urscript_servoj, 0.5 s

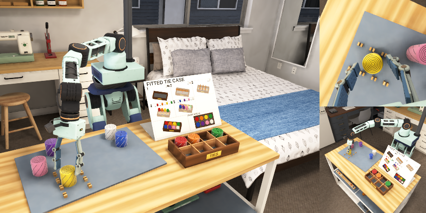R joints 54 88 74 42 -85 71 37, 642 -435 862, 15 -18 -97, -75 -66 0, 76. Torso joints 397. Base. Camera 1470 -558 1474, -77 48 -42, 51 86 4
servoj([0.9400, 1.5295, 1.2999, 0.7256, -1.4858, 1.2316, 0.6419])
rq_move(115)
set_torso([0.397])
set_base([0.000, 0.000, 0.0000])

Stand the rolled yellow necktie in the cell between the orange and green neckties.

servoj([0.9407, 1.5330, 1.2956, 0.7286, -1.4870, 1.2245, 0.6449])
rq_move(189)
